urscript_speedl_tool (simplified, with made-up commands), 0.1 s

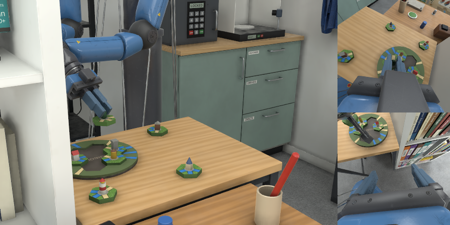R -422 357 1254, 21 78 -59, -87 -12 -47, 94. L -174 374 1098, 64 60 -47, -59 0 -81, 15. Base. Camera 498, 0 33 94, 100 -1 0

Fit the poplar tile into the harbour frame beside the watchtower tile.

right: speedl(in_tool([0.000, 0.000, 0.000, 0.00, 0.00, 0.00]), a=5)
right: rq_move(0)
left: speedl(in_tool([-0.098, 0.025, -0.009, 0.46, -0.04, -0.34]), a=5)
left: rq_move(254)
set_base([0.000, 0.000, 0.00])
